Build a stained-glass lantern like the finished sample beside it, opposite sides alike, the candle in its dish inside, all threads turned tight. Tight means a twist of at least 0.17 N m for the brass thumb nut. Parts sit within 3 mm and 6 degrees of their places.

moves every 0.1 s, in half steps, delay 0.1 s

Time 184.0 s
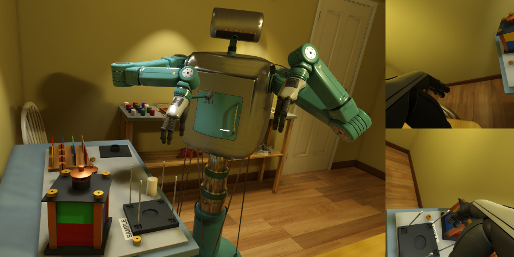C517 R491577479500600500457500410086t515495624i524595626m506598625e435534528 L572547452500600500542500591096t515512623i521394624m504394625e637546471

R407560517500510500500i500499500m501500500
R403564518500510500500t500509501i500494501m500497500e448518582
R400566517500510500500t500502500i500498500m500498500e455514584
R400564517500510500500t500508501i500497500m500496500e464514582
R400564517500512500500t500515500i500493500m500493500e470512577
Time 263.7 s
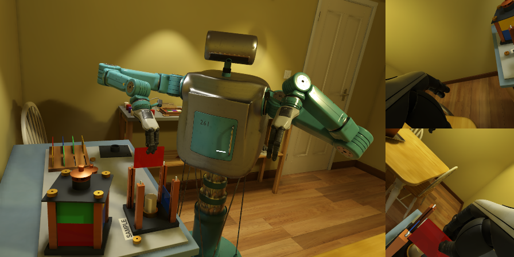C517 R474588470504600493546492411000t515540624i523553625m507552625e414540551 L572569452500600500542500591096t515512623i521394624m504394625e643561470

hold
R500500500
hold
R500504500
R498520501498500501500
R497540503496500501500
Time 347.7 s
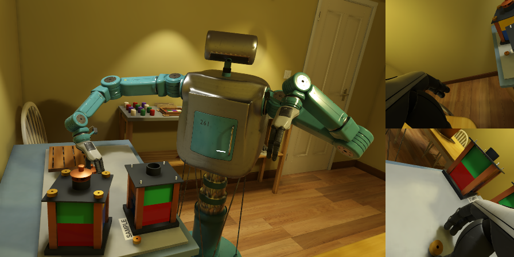C517 R415634503500600500577500436049t515514625i524579625m507579626e410558579 L572569452500600500542500591096t515512623i521394624m504394625e644561471

R499498498
hold
hold
hold
R501518502t500505500i500495500m500494500
R501534502e500508487
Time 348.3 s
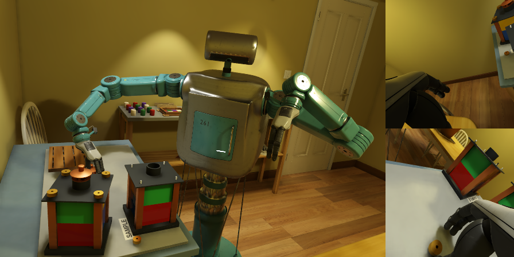C517 R415634503500600500577500436049t515514625i524579625m507579626e410558579 L572569452500600500542500591096t515512623i521394624m504394625e644561471

R500536500t500505500i500495500m500494500
R500528497t500504500i500495500m500494500
R501518502t500504500i500495500m500494500
Rt500504500i500495500m500494500
R500500500t500505500i500495500m500494500
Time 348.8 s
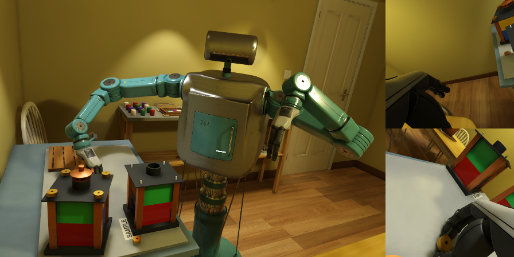C517 R415642503500600500577500436034t516521625i524571625m507569626e411560576 L572569452500600500542500591096t515512623i521394624m504394625e644561470

Rt500505500i500495500m500494500
Rt500505500i500495500m500494500
Rt499505500i500494500m500494500
Rt499501500i500494500m500499499
Ri500494500
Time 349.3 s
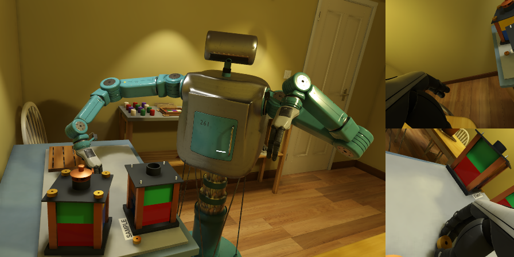C517 R415642503500600500577500436021t516527625i524563626m507561626e411560576 L572569452500600500542500591096t515512623i521394624m504394625e644561470

R500496500t500503499i500498500m500497499
R502476499t501508498i499499499m500495499
R507452496t501511497i499497498m500494498
R530432489500494500500
R557422479502488499500
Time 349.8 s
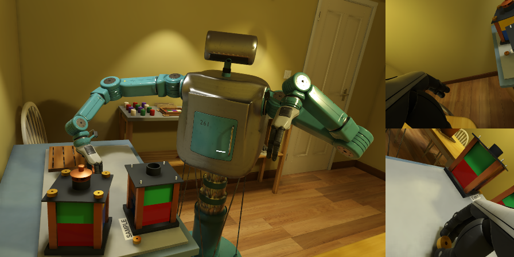C517 R415637503500600500577500436018t515527624i524560625m507561626e410558578 L572569452500600500542500591096t515512623i521394624m504394625e644561470

R577418470502484499500t500510498i499496499m499494498
R587420467500482500500t500511498i499495499e497474474
R594426466500480500500t501512497m499493497
R599430465500478500500
R597432464502478499500
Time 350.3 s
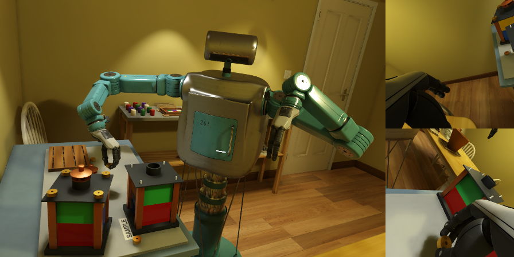C517 R436616495499600500585501448017t516528624i524560626m506560626e410552574 L572569452500600500542500591096t515512623i521394624m504394625e643561470

R599432463500480497500t500512497
R600434461499480498500e511476429
R602436463500478500500e516472422
R602440463500478500500e524472416
R603446462499480498500e531478412
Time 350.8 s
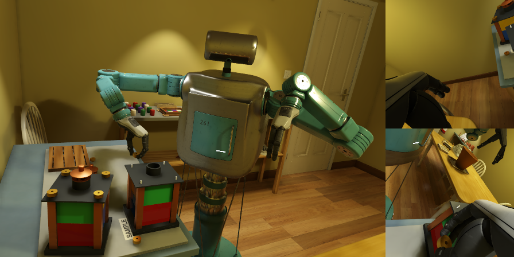C517 R463598486499600500594501466017t516528624i524560626m506560626e412546556 L572569452500600500542500591096t515512623i521394624m504394625e644561470

R599460463499480498500e537480415
R590478467500482500500e540486420
R557506479500488500500e528504449
R524530491e510516481
R502526499e502512496
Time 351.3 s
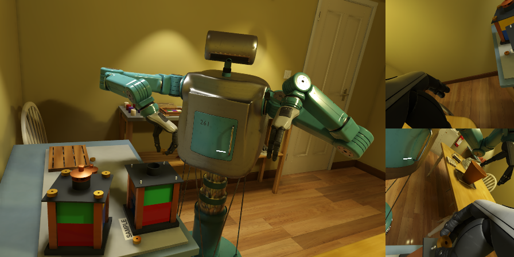C517 R486590477499600500598501482017t516528624i524560626m506560626e421543536 L573569452500600500542500591096t515512623i521394624m504394625e644561470

R498510501499500498500e500504500
hold
hold
R500500500t499511497i499494498m500494498
R500504500
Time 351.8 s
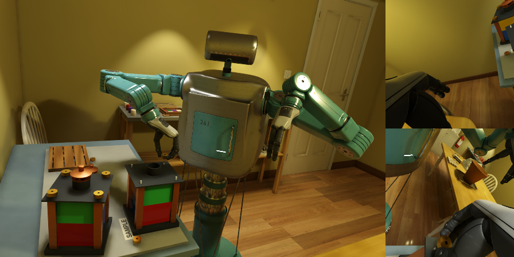C517 R487593477500600500598500482017t516528624i524560626m506560626e421544536 L572569452500600500542500591096t515512623i521394624m504394625e644561471

R502508499
R502510499
R502512499
R500512500
R500512500
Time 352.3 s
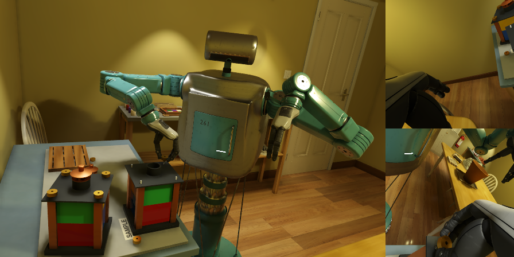C517 R487595477500600500598500482017t515528624i524560625m506561626e421545536 L572569452500600500542500591096t515512623i521394624m504394625e644561471

R500512500
R500510500
R500506500
hold
hold
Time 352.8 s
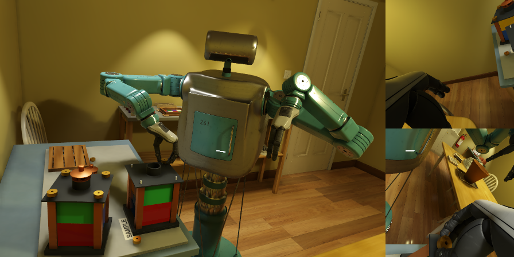C517 R487598477500600500598500482017t515528624i524559625m506560626e421547536 L572569452500600500542500591096t515512623i521394624m504394625e644561471

R500502500500514500500
R500502500500534500500
R499502498500556500500e486466527
R499502498501572502500
R500502500500578500500
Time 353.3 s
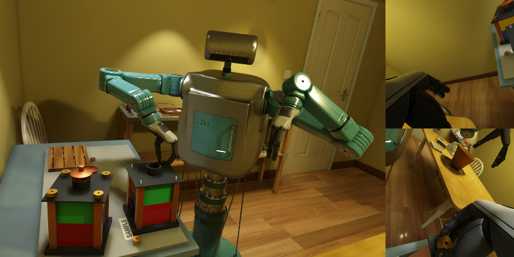C517 R487598477499600500589501454017t515528624i524559625m506560626e419543539 L572569452500600500542500591096t515512623i521394624m504394625e644561471

R500502500500578500500e496458517
R500502500502576499500 Le499502498
R501502502502578499500e508486488
R501502502500586500500t502512497i498495498
R501502502500592500500
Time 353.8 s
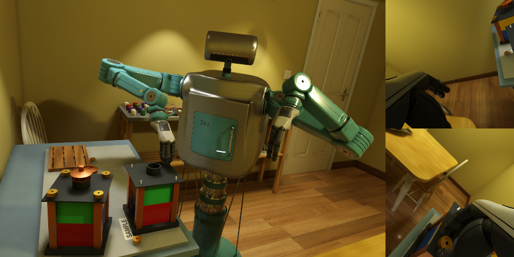C517 R487598477500600501536501407017t513528624i524559625m506561626e419535541 L572569452500600500542500591096t515512623i521394624m504394625e643561470

R501502502500600500500e543494436
R501502502500608500500
R501502502500612500500t504512497m500493497
R503502503501614502500e582506414
R504502502501614502500e593474424
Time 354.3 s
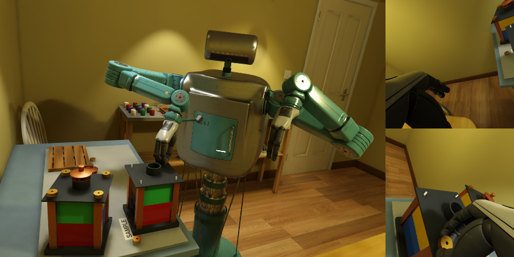C517 R486598477501600500444501417017t514528624i524560625m506561626e431535525 L572569452500600500542500591096t515512623i521394624m504394625e644561471

R504500502501614502500e594460438
R504500502501614502500e586464453
R504502502503610500500e579468464
R506500501503576500500
R506500501500532500500
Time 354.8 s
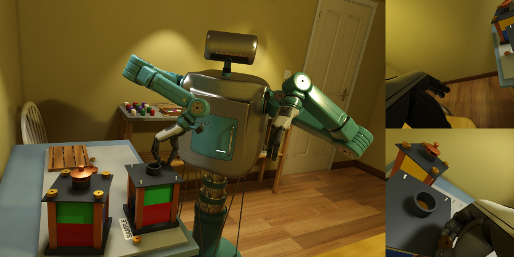C517 R486598477500600500400500502017t515529624i524560625m507561626e452527511 L572569452500600500542500591096t515512623i521394624m504394625e643561470

hold
R506500501502500499500
hold
Rt501509498i499494498
R507502499502486499500t501504499i500497499m500497499
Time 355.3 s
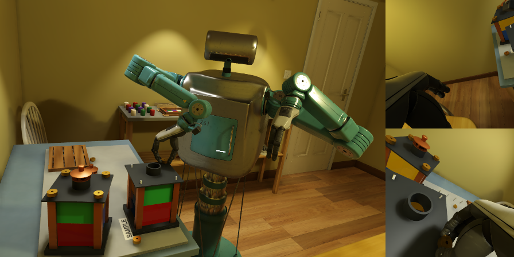C517 R486598477500600499400500510017t515529624i524561625m507561626e455527510 L572569452500600500542500591096t515512623i521394624m504394625e644561471

R507504499502470499500t500499500i500501500m500501500
R506504501502440499500m500501500e481482515
R504504499502408499500t500498500i499501500m500501500
R503500500502392499500t500497500i500501500m500501500
R503500500500388500500t500497500i500502500m500502500e435482551
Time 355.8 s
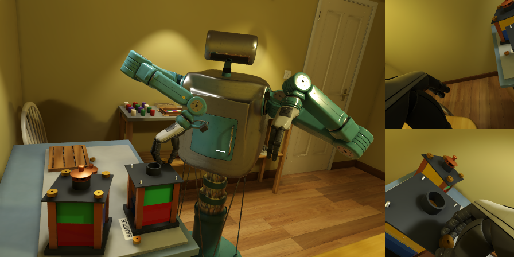C517 R487599477500600500409500458022t515527624i524563626m506564626e450524513 L572569452500600500542500591096t515512623i521394624m504394625e644561471

R503500500500388500500t500499500m500501499
R501500502500388500500t500501500e422496572
R498500501502390499500
R498500501502390499500e434504578
R500500500499400498500
